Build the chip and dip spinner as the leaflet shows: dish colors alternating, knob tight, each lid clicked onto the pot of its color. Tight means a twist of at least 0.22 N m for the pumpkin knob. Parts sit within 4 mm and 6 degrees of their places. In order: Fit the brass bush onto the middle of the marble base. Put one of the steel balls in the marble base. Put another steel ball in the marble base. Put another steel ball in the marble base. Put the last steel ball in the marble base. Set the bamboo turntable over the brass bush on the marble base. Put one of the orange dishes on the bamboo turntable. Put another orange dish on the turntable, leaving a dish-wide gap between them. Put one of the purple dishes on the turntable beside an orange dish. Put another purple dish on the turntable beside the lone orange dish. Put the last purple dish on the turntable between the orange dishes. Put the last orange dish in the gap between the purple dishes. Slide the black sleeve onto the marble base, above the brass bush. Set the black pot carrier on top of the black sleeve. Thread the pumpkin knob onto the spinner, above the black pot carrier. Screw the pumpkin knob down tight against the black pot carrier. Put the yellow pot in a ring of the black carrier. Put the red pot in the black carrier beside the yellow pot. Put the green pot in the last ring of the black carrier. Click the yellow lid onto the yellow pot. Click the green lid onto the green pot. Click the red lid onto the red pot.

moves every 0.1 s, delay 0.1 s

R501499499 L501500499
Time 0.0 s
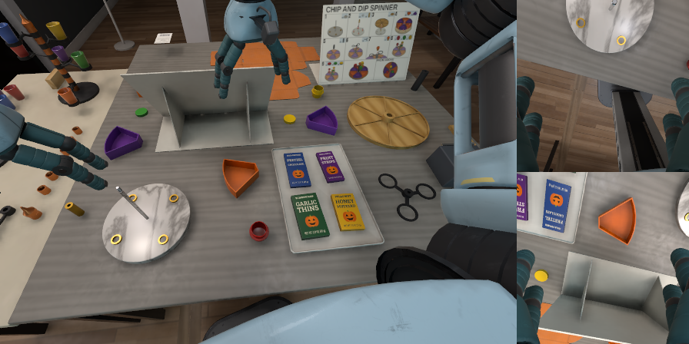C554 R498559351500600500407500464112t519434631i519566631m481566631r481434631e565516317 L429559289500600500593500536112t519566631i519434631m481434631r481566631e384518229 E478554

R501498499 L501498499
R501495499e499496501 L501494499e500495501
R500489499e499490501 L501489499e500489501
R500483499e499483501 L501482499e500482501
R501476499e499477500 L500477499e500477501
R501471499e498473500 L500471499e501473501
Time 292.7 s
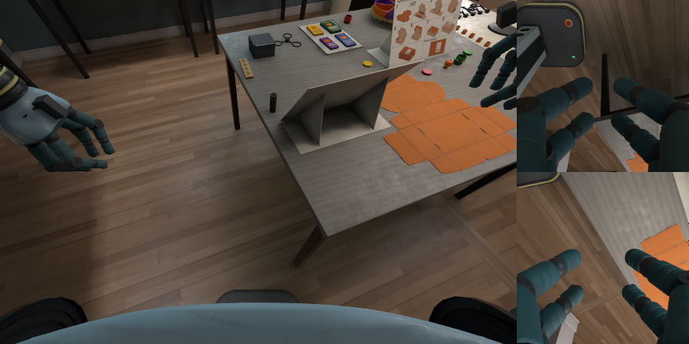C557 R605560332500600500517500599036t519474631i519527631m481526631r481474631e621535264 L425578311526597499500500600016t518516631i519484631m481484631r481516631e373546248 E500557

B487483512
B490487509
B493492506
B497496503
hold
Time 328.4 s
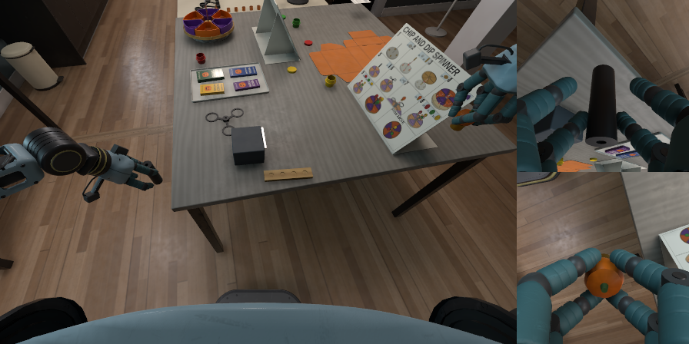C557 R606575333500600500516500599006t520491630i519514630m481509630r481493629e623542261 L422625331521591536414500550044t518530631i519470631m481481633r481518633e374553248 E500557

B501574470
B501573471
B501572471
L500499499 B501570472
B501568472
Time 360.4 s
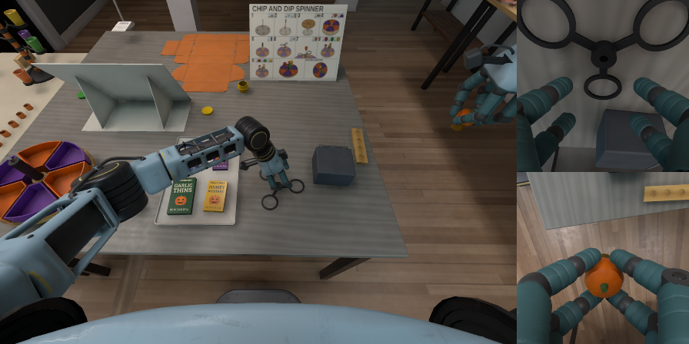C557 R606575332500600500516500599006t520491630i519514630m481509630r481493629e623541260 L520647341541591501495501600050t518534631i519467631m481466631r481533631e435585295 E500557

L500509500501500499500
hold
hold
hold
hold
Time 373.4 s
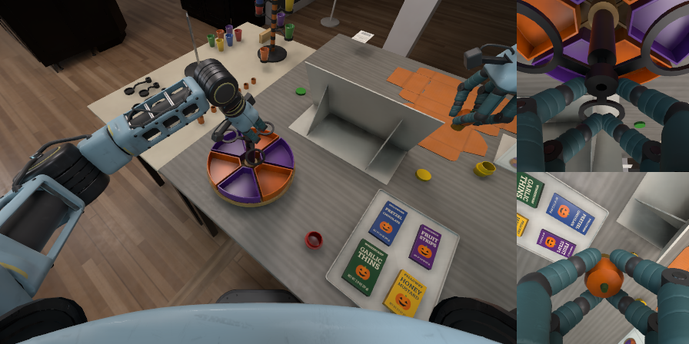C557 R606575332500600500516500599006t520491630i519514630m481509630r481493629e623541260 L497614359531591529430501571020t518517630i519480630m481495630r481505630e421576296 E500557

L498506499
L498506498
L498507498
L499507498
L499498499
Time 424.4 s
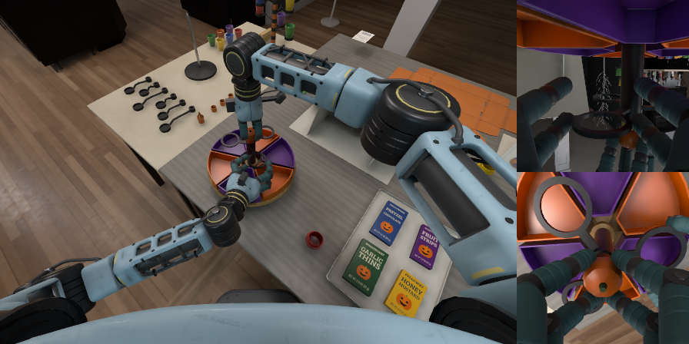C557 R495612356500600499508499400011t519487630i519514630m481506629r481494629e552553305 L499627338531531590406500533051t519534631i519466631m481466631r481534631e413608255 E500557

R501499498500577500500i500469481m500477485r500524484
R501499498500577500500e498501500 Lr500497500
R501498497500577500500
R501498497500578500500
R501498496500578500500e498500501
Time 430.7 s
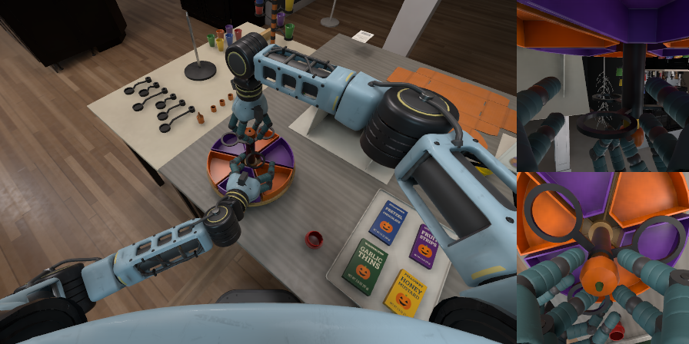C557 R496612356500600499587500549034t520473631i519524631m481521630r481482630e552555305 L499627339531531590406500533071t519544631i519456631m481456631r481543631e413608255 E500557

Rt499502500m500505500r500496500
Rt500506501i500499501r500504501
Rr500506502
Rr500504501
hold
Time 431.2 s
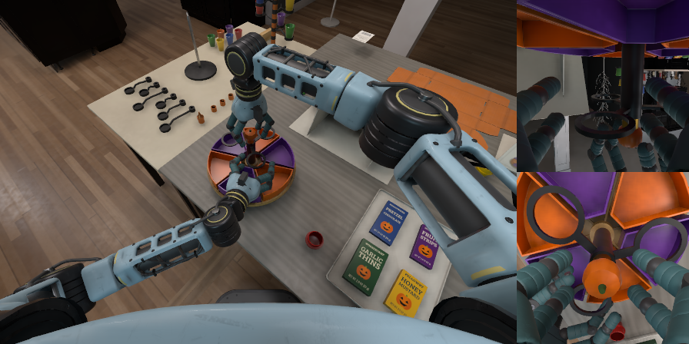C557 R495612356500600499587500549049t519467631i519533631m481531631r481466631e552555305 L499627338531531590406500533071t519544631i519456631m481456631r481544631e413608255 E500557

R500498499 L500499498
R501489499 L497499490
R501476499 L493499479
R503461498 L490499468
R506452496 L488497463
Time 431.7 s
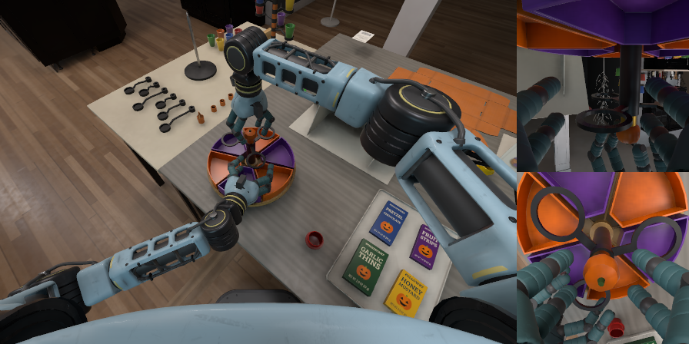C557 R496609356500600499587500549049t519468631i519533631m481531631r481467631e552554305 L497627335531531590406500533071t519544631i519456631m481456631r481544631e412608254 E500557

R526456492 L483484472499500500500
R550468487500499500500 L476469486497500501500
R571480483e575496495 L463459504494501502500
R581487481500498500500e581498488 L451456516491502504500
R585490479499498500500e580498480 L441457523489502504500
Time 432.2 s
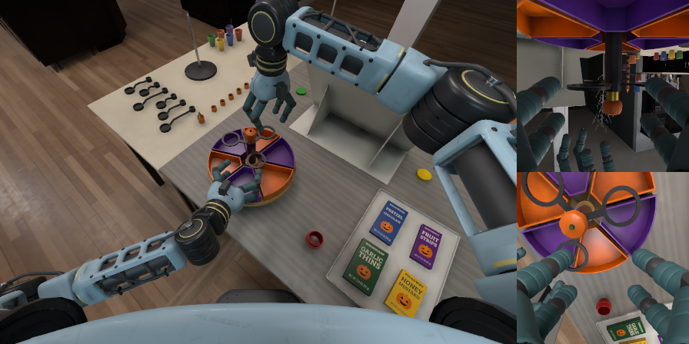C557 R510595353500600501587500549049t519468631i519533631m481531631r481467631e567549305 L488618328532535588406501533071t519544631i519456631m481456631r481544631e402603249 E500557

R584491478 L436457525488503505500
R584490477498498499500 L434457526488503505500
R584490477499498499500 L434457526488503505500
R585491478 L433457527488502505500
R585491478499498500500 L433456527488502505500
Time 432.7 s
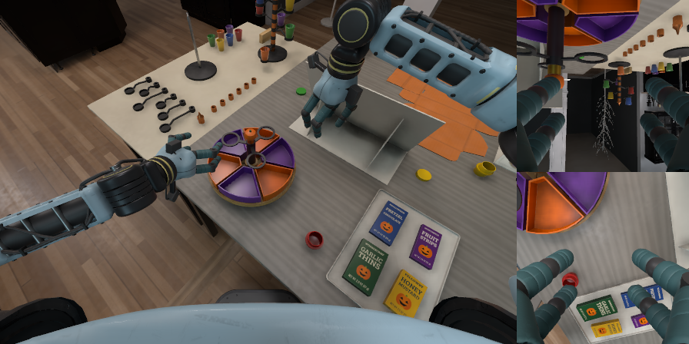C557 R543591344500600501586500552049t519468631i519533631m481531631r481467631e597549295 L463603338532551580407500538071t519544631i519456631m481456631r481544631e382577254 E500557

R585491478e549496453 L433456527488502505500
R585490478498498499500 L433455526488502505500
R585490478499498499500 L432456523487502505500
R584490479499498499500 L433456516485503506500
R584491479499498499500 L441462494479504509500
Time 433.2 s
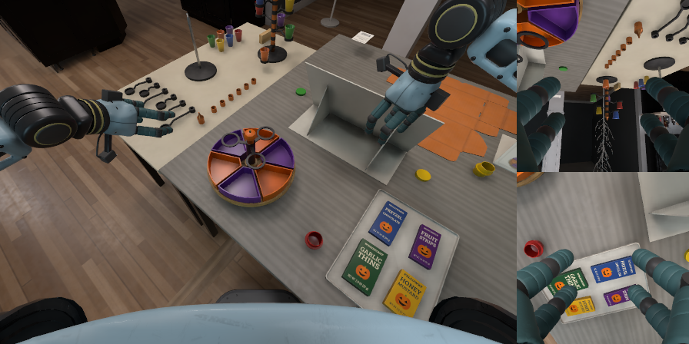C557 R576587337500600501584500554049t519468631i519533631m481531631r481467631e616548276 L435587349529567569408500540071t519544631i519456631m481456631r481544631e374555250 E500557

R584491479499498499500 L453470468473506512500
R585491478499498499500 L469481446469507515500
R585490478 L481489434469507516500
R585490477500498499500 L489495437472506514500
R584490478500498499500 L493499448477505512500
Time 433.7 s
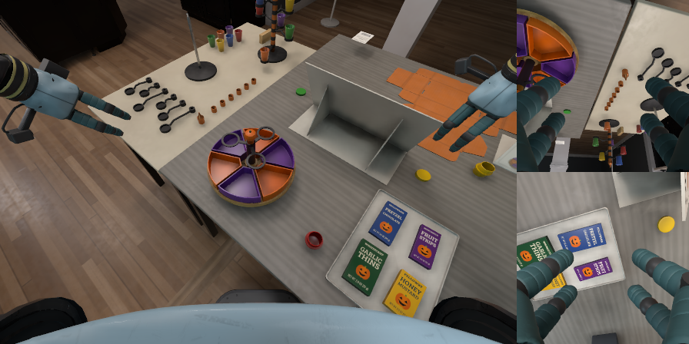C557 R609584329500600500583500556049t519468631i519533631m481531631r481467631e625547257 L419578334520590539412500547071t519544631i519456631m481456631r481544631e373549248 E500557

R580491479500498499500 L496501465484503508500
R574491481 L498502481491502505500
R565493483500499499500
R555493485500499499500
R539496489500499499500
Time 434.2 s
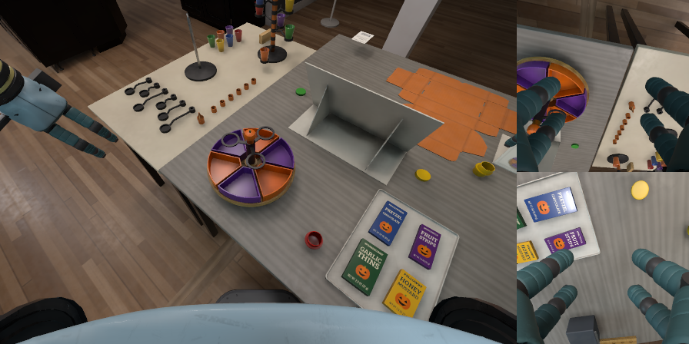C557 R639580322499600500582500558049t519468631i519533631m481531631r481467631e627546249 L418578323513596523414500550071t519544631i519456631m481456631r481544631e373549248 E500557

hold
hold
R502499498
hold
hold
hold
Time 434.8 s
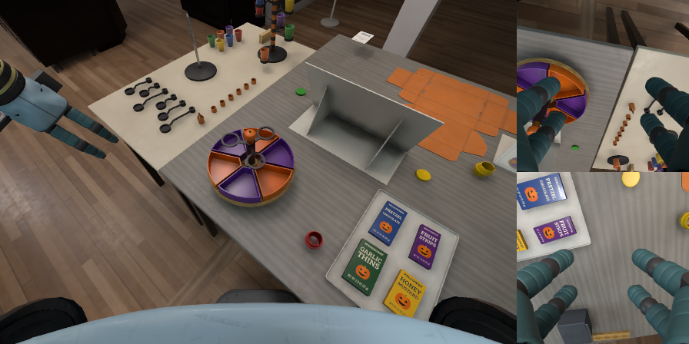C557 R646579319500600500581500558049t519468631i519533631m481531631r481467631e627546248 L418578323513597522414500550071t519544631i519456631m481456631r481544631e373549248 E500557

hold
R499499499 L499500498
R498499499
hold
hold
L499500499
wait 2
B499500500
B497498500
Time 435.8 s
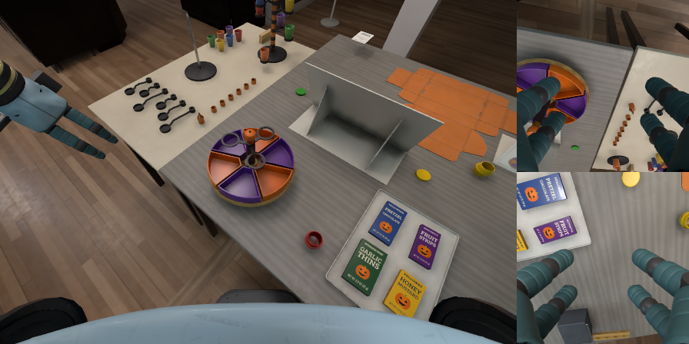C557 R646579319500600500581500558049t519468631i519533631m481531631r481467631e627546248 L418578323513597522414500550071t519544631i519456631m481456631r481544631e373549248 E500557

B493495500
B488491501
B482488501
B478485501
R501500498 B474483500
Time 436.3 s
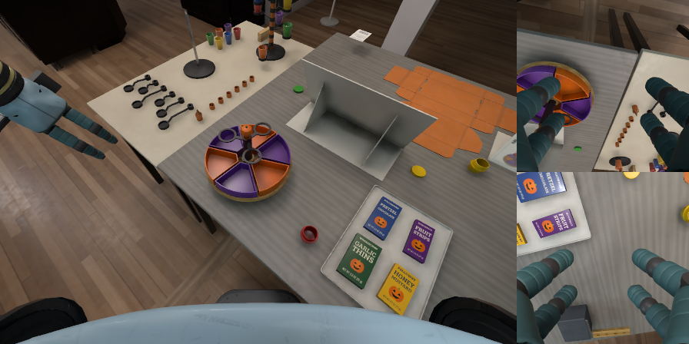C557 R646579319500600500581500558049t519468631i519533631m481531631r481467631e627546248 L418579322513597522414500550071t519544631i519456631m481456631r481544631e373548248 E500557

B470480501
B465477501
B461474502
B458471501
B455469502
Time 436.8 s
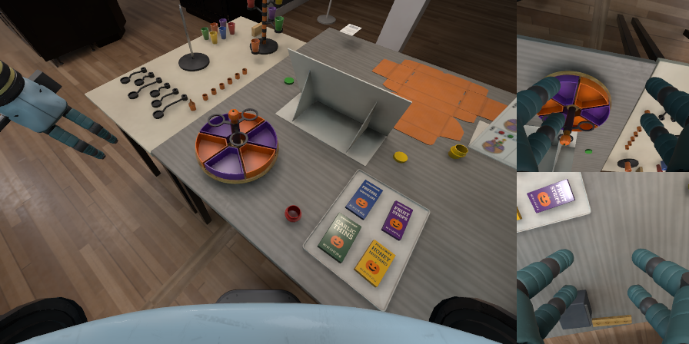C557 R646579319500600500581500558049t519468631i519533631m481531631r481467631e626546250 L418579323513597522414500550071t519544631i519456631m481456631r481544631e372548249 E500557

B451467502
B448465502
B445463502
B443461502
B440460502
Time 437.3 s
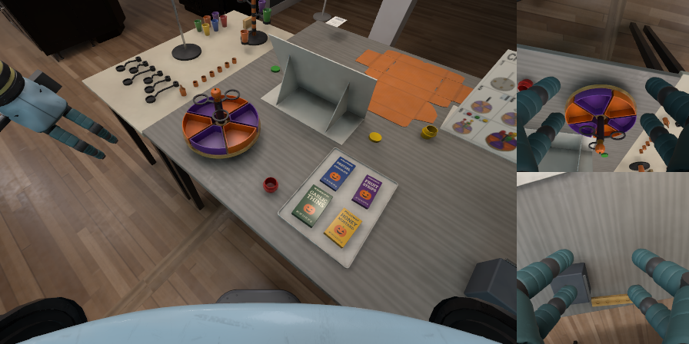C557 R646579319500600500581500558049t519468631i519533631m481531631r481467631e625546251 L418578323513597522414500550071t519544631i519456631m481456631r481544631e371549250 E500557

B439459502
B437458502
B436457502
B435456502
B435456503
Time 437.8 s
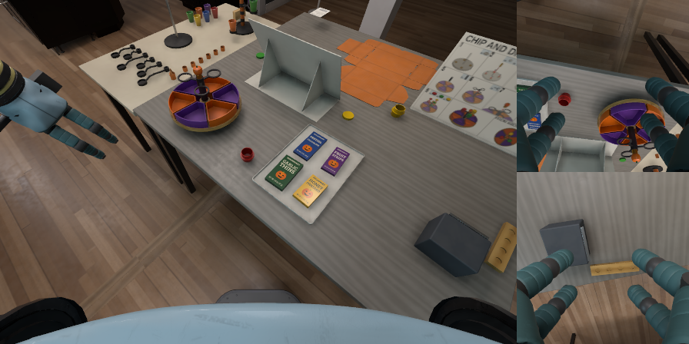C557 R646579320500600500581500558049t519468631i519533631m481531631r481467631e625546252 L418578323513597522414500550071t519544631i519456631m481456631r481544631e371549251 E500557

B435456503
B435456502
B435456502
B436457502
B437458502
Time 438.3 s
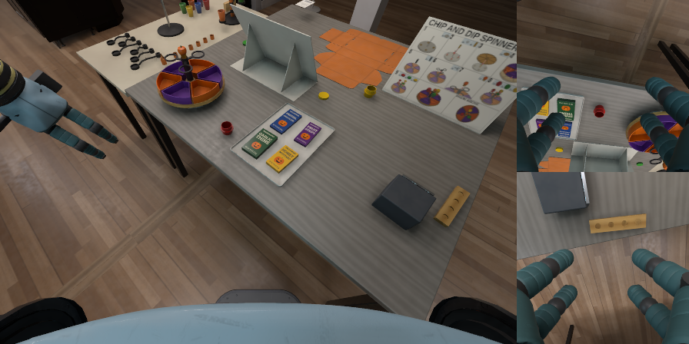C557 R646580320500600500581500558049t519468631i519533631m481531631r481467631e625546252 L418578323513597522414500550071t519544631i519456631m481456631r481544631e371549251 E500557

B439459502
B441459502
B443461502
B445463502
B448465502
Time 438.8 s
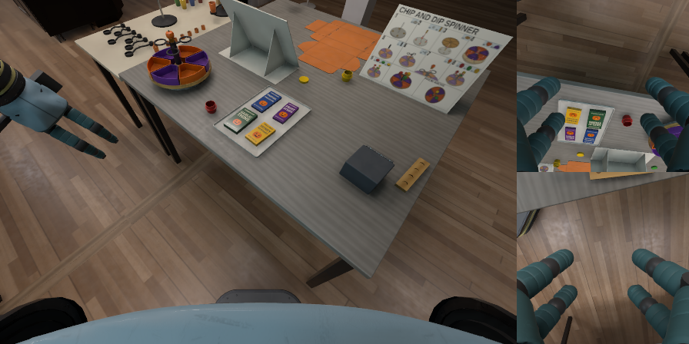C557 R646580320500600500581500558049t519468631i519533631m481531631r481467631e625546252 L417578323513597522414500550071t519544631i519456631m481456631r481544631e371549251 E500557

B451467502
B454469502
B458472502
B462474501
B466477501
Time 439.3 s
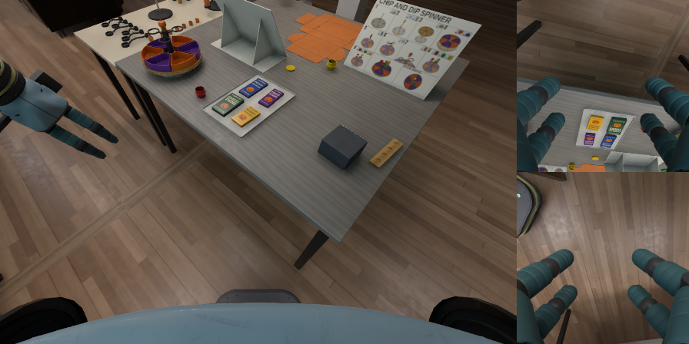C557 R646580320500600500581500558049t519468631i519533631m481531631r481467631e625546251 L417578323513597522414500550071t519544631i519456631m481456631r481544631e372549251 E500557

B470480501
B474483501
B478486501
B483488501
B488492500
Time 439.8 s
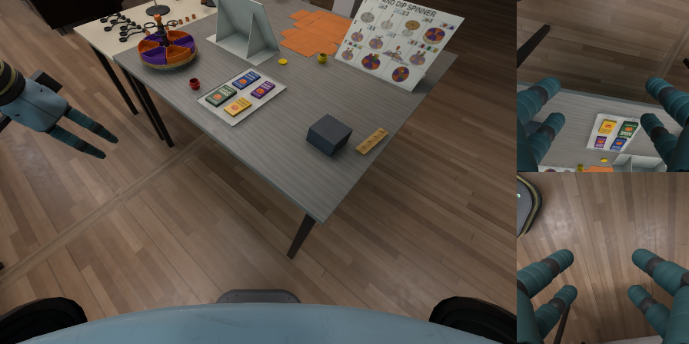C557 R646580320500600500581500558049t519468631i519533631m481531631r481467631e626546250 L417578323513597522414500550071t519544631i519456631m481456631r481544631e372549250 E500557

B493495500
hold
hold
hold
hold
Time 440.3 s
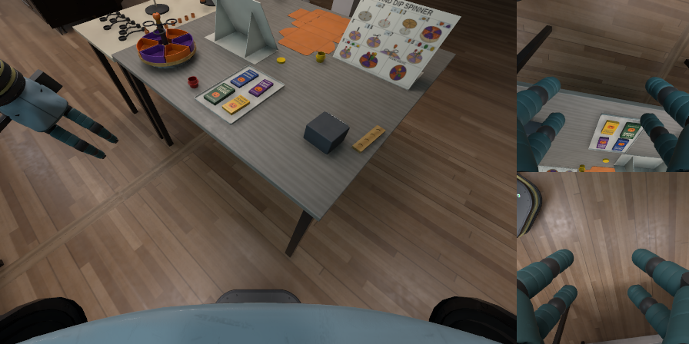C557 R646580320500600500581500558049t519468631i519533631m481531631r481467631e627546249 L417578323513597522414500550071t519544631i519456631m481456631r481544631e373549248 E500557

hold
hold
hold
hold
hold
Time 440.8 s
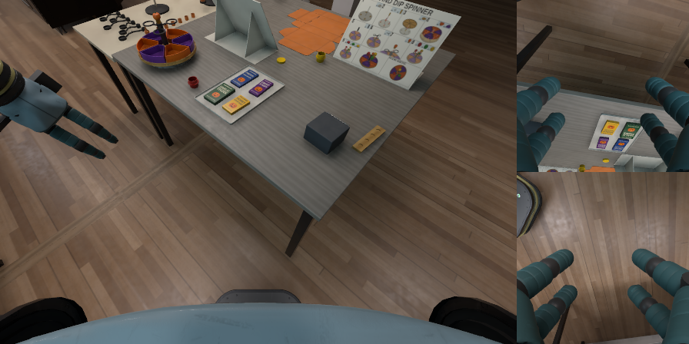C557 R646580320500600500581500558049t519468631i519533631m481531631r481467631e627546249 L417578323513597522414500550071t519544631i519456631m481456631r481544631e373549248 E500557

hold
B500496502
B500492504
B501488506
B501485507
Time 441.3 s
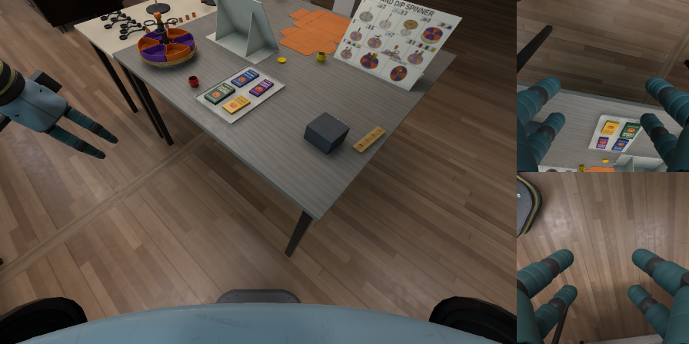C557 R646579320500600500581500558049t519468631i519533631m481531631r481467631e627546248 L418579323513597522414500550071t519544631i519456631m481456631r481544631e373549248 E500557

B501481509
B501477512
B502473514
B502470515
B503466516
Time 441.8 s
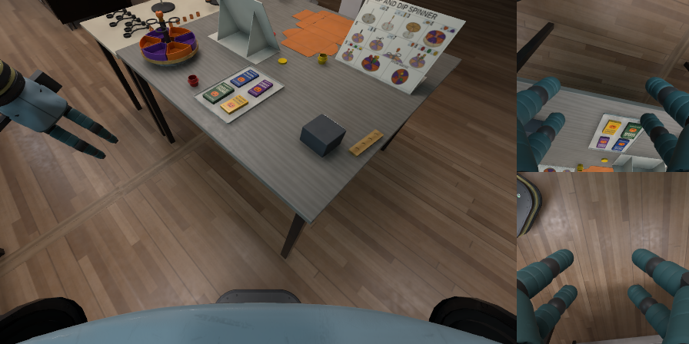C557 R646579320500600500581500558049t519468631i519533631m481531631r481467631e626546248 L418578323513597522414500550071t519544631i519456631m481456631r481544631e372549249 E500557

B503463518
B503459520
B503456522
B504453524
B504450525
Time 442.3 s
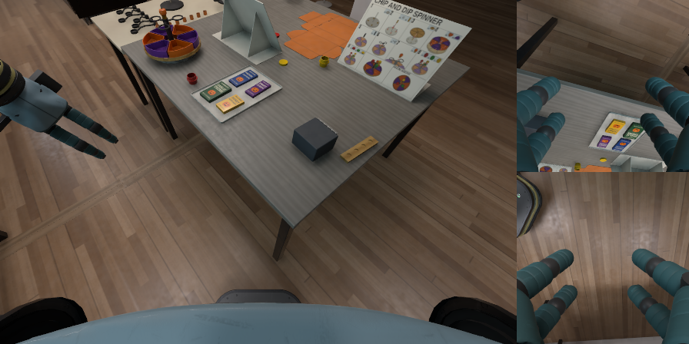C557 R646579320500600500581500558049t519468631i519533631m481531631r481467631e625546247 L418578323513597522414500550071t519544631i519456631m481456631r481544631e371549249 E500557

B504447526
B504445528
B505442529
B505440530
B505437531
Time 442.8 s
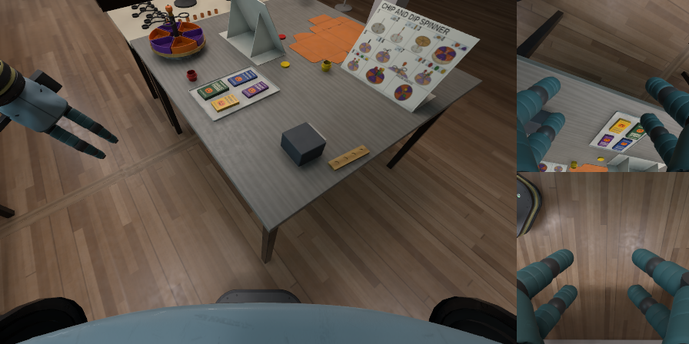C557 R646579320500600500581500558049t519468631i519533631m481531631r481467631e624546247 L418578323513597522414500550071t519544631i519456631m481456631r481544631e371549249 E500557

B505435532
B506433533
B506432534
B506431535
B506429535
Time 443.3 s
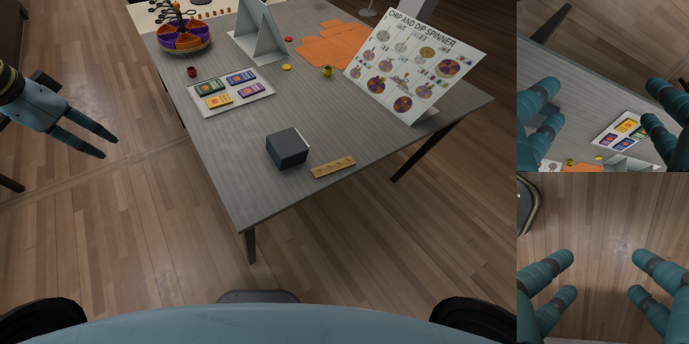C557 R646580320500600500581500558049t519468631i519533631m481531631r481467631e624546247 L418578323513597522414500550071t519544631i519456631m481456631r481544631e370549250 E500557

B507428536
B507427536
B506426537
B506426537
B507426537
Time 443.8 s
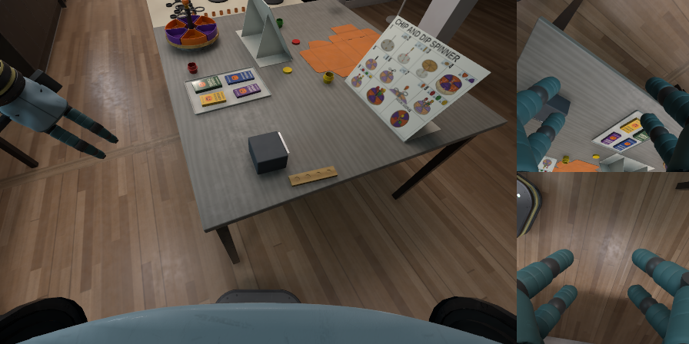C557 R646580320500600500581500558049t519468631i519533631m481531631r481467631e623546247 L418578323513597522414500550071t519544631i519456631m481456631r481544631e370549250 E500557

B507426537
B507425537
B506426537
B506427537
B506427536
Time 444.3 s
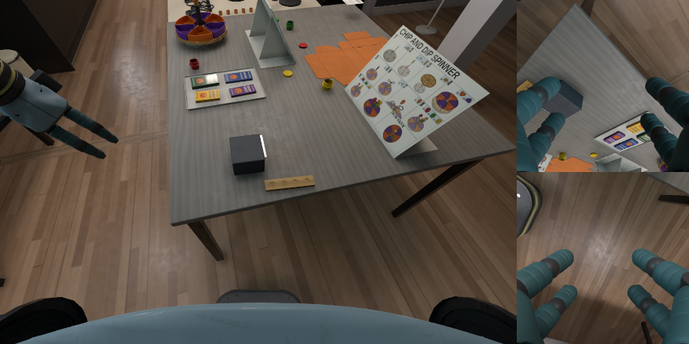C557 R646580320500600500581500558049t519468631i519533631m481531631r481467631e623546247 L417578323513597522414500550071t519544631i519456631m481456631r481544631e370549250 E500557

B507428536
B507429535
B506431535
B505432534
B505434533
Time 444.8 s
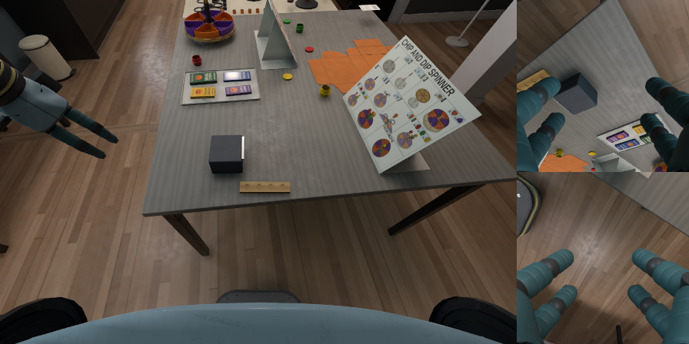C557 R646580320500600500581500558049t519468631i519533631m481531631r481467631e623546247 L417578323513597522414500550071t519544631i519456631m481456631r481544631e370549249 E500557

B506436532
B506438531
B505440530
B504443528
B504445527
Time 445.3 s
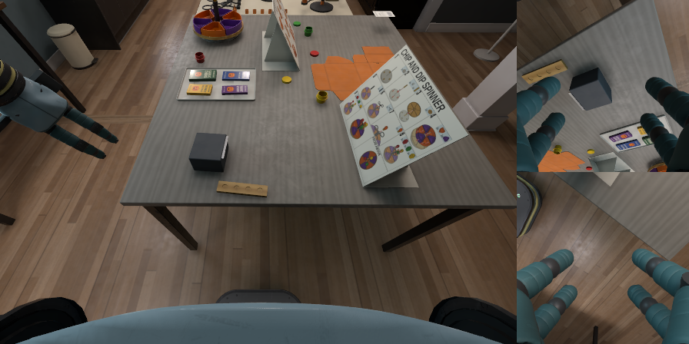C557 R646580320500600500581500558049t519468631i519533631m481531631r481467631e624546247 L417578323513597522414500550071t519544631i519456631m481456631r481544631e370549249 E500557

B504448526
B504451525
B504454523
B503457521
B503460519
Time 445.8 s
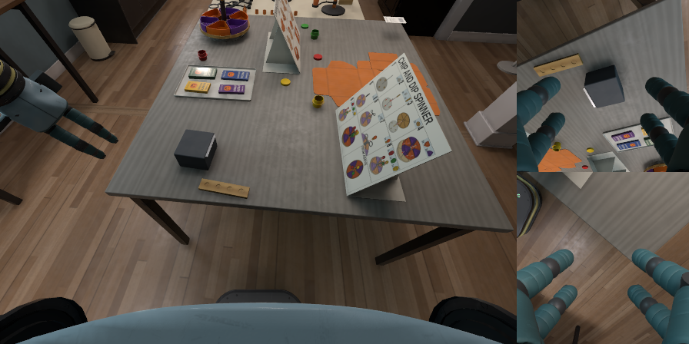C557 R646580320500600500581500558049t519468631i519533631m481531631r481467631e625546248 L417578323513597522414500550071t519544631i519456631m481456631r481544631e371549249 E500557

B503464518
B502467517
B502471515
B502474513
B502478511
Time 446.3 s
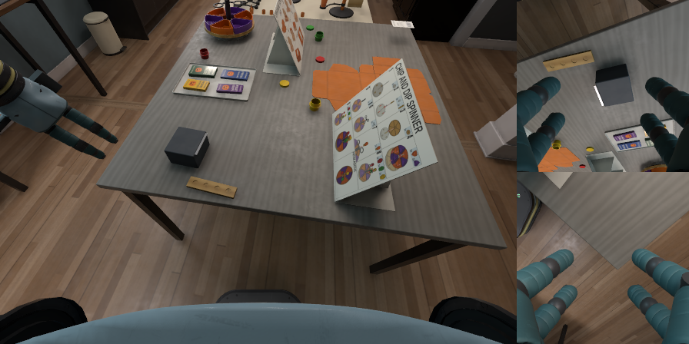C557 R646580320500600500581500558049t519468631i519533631m481531631r481467631e625546248 L417578323513597522414500550071t519544631i519456631m481456631r481544631e372549248 E500557

B501482509
B500486507
B500489505
B500493503
hold
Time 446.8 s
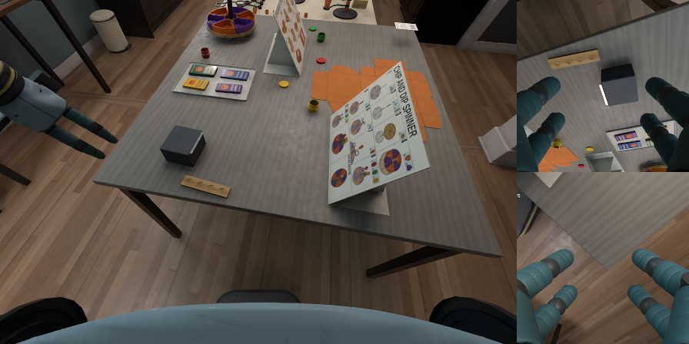C557 R646580320500600500581500558049t519468631i519533631m481531631r481467631e626546248 L417578323513597522414500550071t519544631i519456631m481456631r481544631e372549248 E500557

hold
hold
hold
hold
hold
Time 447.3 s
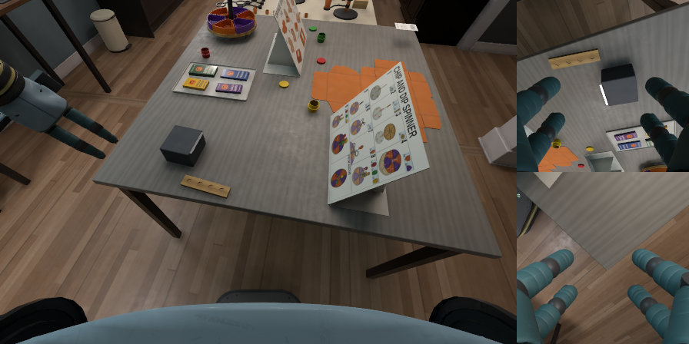C557 R646579320500600500581500558049t519468631i519533631m481531631r481467631e627546248 L418578323513597522414500550071t519544631i519456631m481456631r481544631e373549248 E500557

B499499501
B497496503
B495492506
B492488510
B489484513
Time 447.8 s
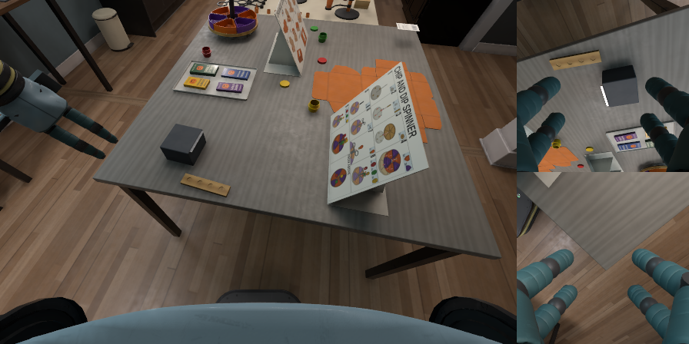C557 R646579319500600500581500558049t519468631i519533631m481531631r481467631e627546248 L418579323513597522414500550071t519544631i519456631m481456631r481544631e373549248 E500557

B485479516
B483475519
B480471523
B478467526
B475463529
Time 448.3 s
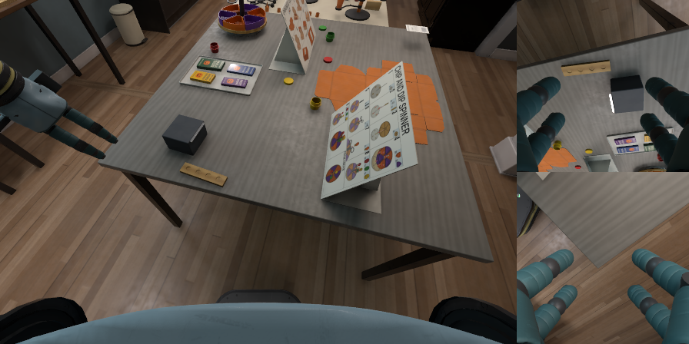C557 R646579319500600500581500558049t519468631i519533631m481531631r481467631e626546248 L418578323513597522414500550071t519544631i519456631m481456631r481544631e372548250 E500557

B473459532
B471456535
B469452537
B467450539
B466447541
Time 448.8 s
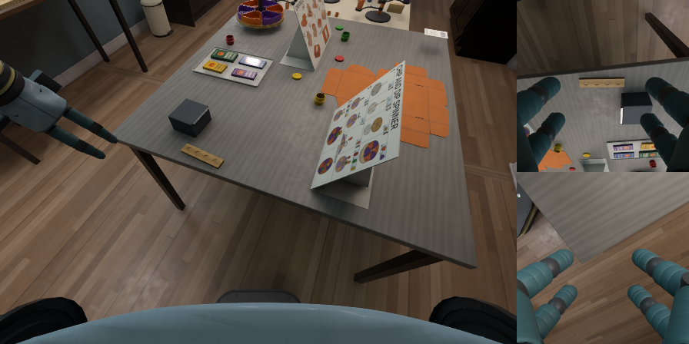C557 R646579320500600500581500558049t519468631i519533631m481531631r481467631e625546248 L418579323513597522414500550071t519544631i519456631m481456631r481544631e371549251 E500557

B464444544
B463441546
B461440547
B460438548
B459436549
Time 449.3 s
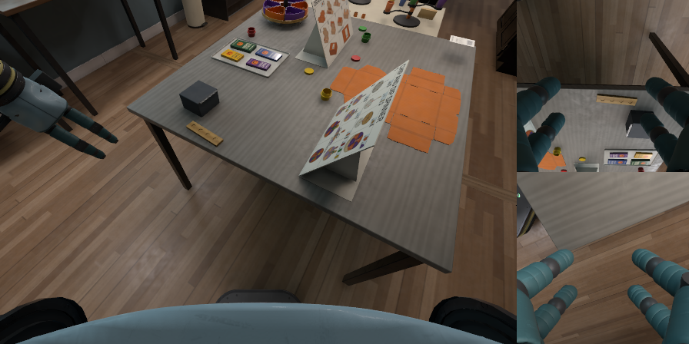C557 R646579320500600500581500558049t519468631i519533631m481531631r481467631e625546249 L418578323513597522414500550071t519544631i519456631m481456631r481544631e371549252 E500557

B459435550
B458434551
B458433552
B457433552
B457433552
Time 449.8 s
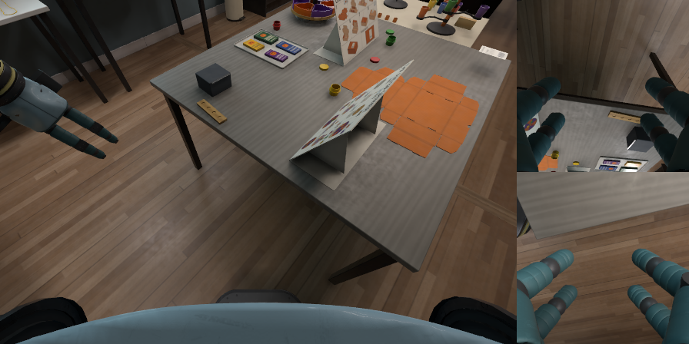C557 R646579320500600500581500558049t519468631i519533631m481531631r481467631e624546249 L418578323513597522414500550071t519544631i519456631m481456631r481544631e371549253 E500557

B457433552
B458434551
B459435550
B459436550
B460437549
